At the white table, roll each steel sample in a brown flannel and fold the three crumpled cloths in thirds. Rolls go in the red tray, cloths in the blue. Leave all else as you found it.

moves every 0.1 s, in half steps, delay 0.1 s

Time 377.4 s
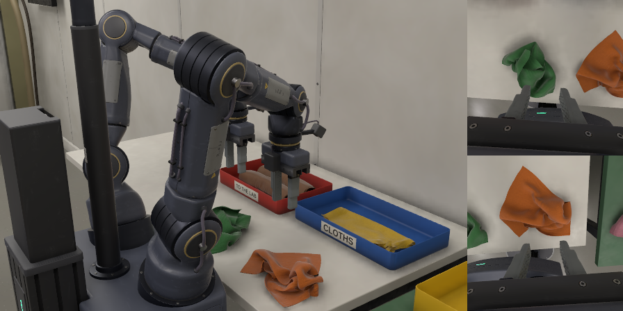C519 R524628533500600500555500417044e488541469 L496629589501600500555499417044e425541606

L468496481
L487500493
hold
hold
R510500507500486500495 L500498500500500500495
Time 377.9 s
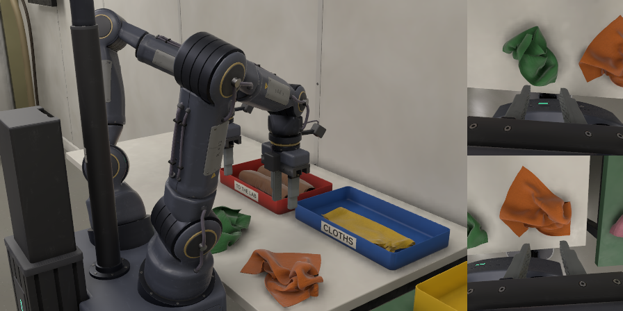C519 R524628533500600500555500417044e488541469 L489629585500600500555500417044e419540605

R522502515500470500500
R529506519500464500500
R531506520500462500500
R526506519500464500496 L497498500500500500496
R525506518500464500500
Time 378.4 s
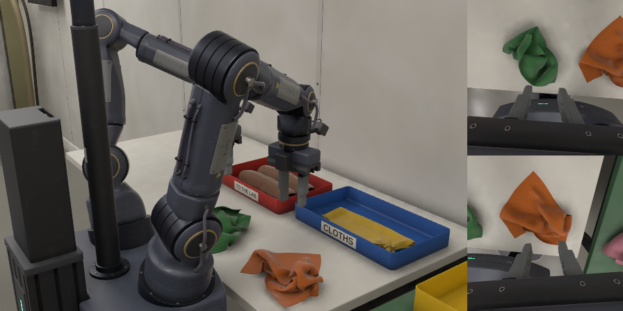C519 R530630536500600500574500432039e495541473 L489628585500600500555500417039e419541605

R525508518501464499500
R525508518501464499500
R524508516500464500500
R524510516500464500500 L497500497500498500500
R522512515500464500500 L500502494500494500500
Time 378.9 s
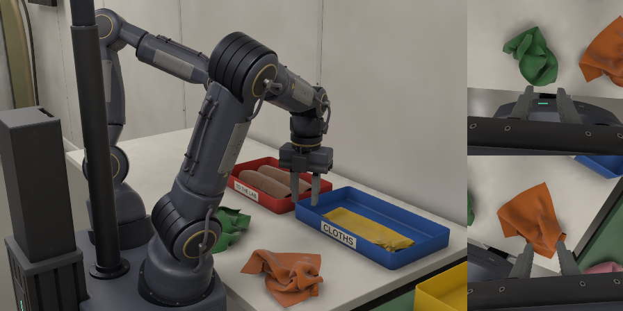C519 R537632541500600500591500460035e502543478 L489628585500600500555500417035e419540605

R521512513500464500500 L502504487500490500500
R519510515501462499500 L506508478499486499500
R517512512501464499500 L511514471499486499500
R515512510500464500500 L514520462499486499500
R515514510500464500500 L515522455500486500500
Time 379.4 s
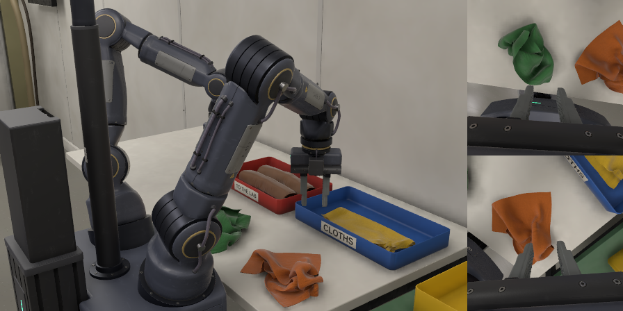C519 R543635545500600500600500492035e509545482 L491630581501600499563499422035e422541604

R511512509500464500500 L517524451500486500500
R510514507500464500500 L520526448499486499500
R508514506500466500500 L518528449499488499500e550508491
R507516507500466500500 L517530448499488499500e553508488
R505516509500468500500 L515530452499486499500
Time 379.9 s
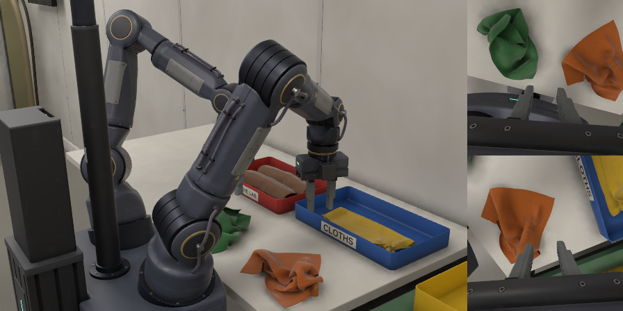C519 R546639547499600499597501525035e514547485 L496637568501600499572498431035e434542602

R504518510500468500500 L515530455499486499500
R504518510500468500500 L514530462499486499500
R503520511500468500500 L511528468499486499500
R501522513500468500500 L508526473499488499500
R500522514500468500500 L505524479500490500500
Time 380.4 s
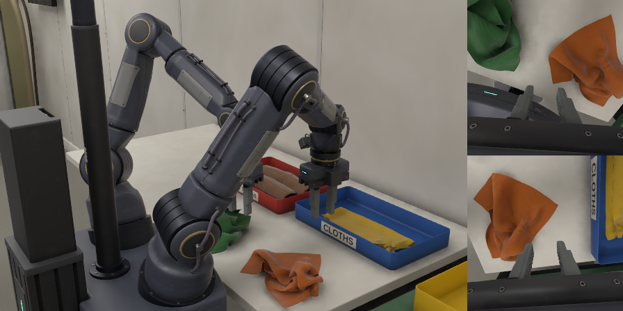C519 R548644550499600499585501552035e519550487 L500645557502600498580498440035e446543597

R500524514500466500500 L505526482500490500500
R498524513500468500500 L505526482500490500500
R497526514500468500500 L505526482500490500500
R495528515500468500500 L503526483501492499500
R497528517500468500500 L503526486500492497500
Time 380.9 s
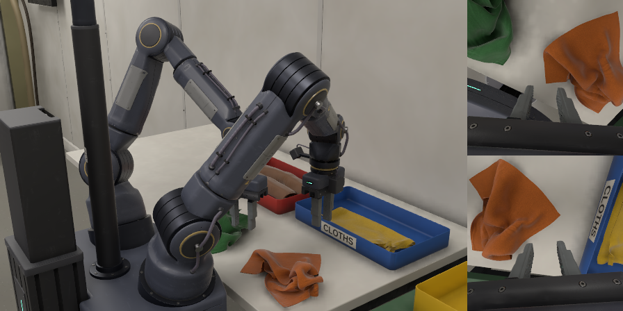C519 R548651554499600498566502575035e525554491 L502653552501600499586498448035e453545592

R494528517500468500500 L503528486499490499500
R494530517500468500500 L502528487500490500500
R491532517500468500500 L502528487500490500500
R491532517500468500500 L500528489500490500500
R490532515500468500500 L502528490500490500500
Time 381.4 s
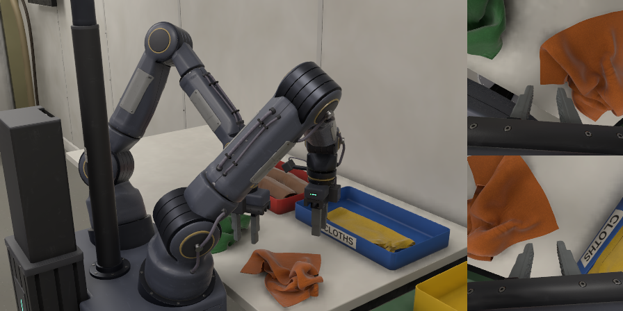C519 R547659558499600498541502591035e531559495 L503660549502600499590498456035e459548587

R490532515500468500500 L500530494500490500500
R490530515500468500500 L500528497499492499500
R493520510500480500500 L499516499499494499500
L497504500500498500500
R497498500
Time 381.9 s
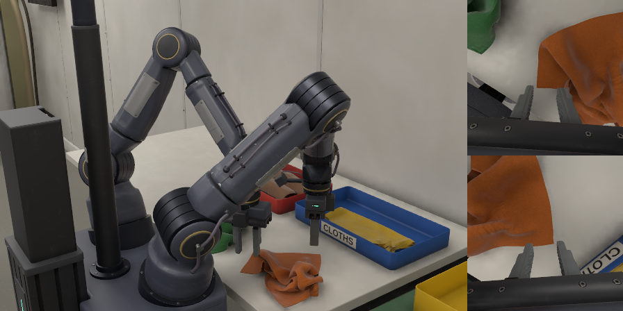C519 R546667562499600497516503599035e536564500 L504667547502600499593497463035e463550583

hold
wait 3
R497498503
hold
R497498500
hold
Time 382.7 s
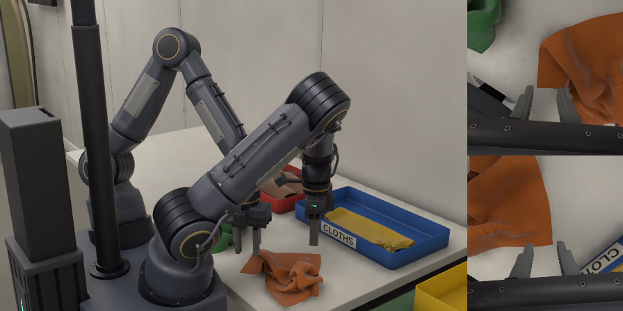C519 R545667562499600498516503599035e536564500 L504667547502600499593498463035e463550583

hold
R501520499e513516505 L499520499
R503540497e520526509 L500540500
R504544496 L500544500
R503534497 L500534500
R499524499 L499524499
